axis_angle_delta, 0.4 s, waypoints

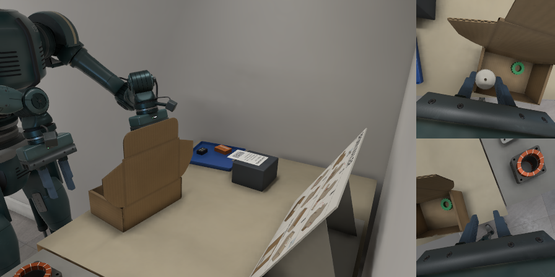R 376 -217 986, 26 -2 -96, -37 -92 -9, 34. L 496 51 982, 25 -10 -96, -36 -93 0, 42. Base. Camera 896 -819 1408, -25 89 -37, 96 28 3

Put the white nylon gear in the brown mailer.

left position: -5.7 -9.8 -1.8; rotation: -0.01 0.74 -0.67 0.7; gripper: 3.2
base: 0.0 0.0 0.0
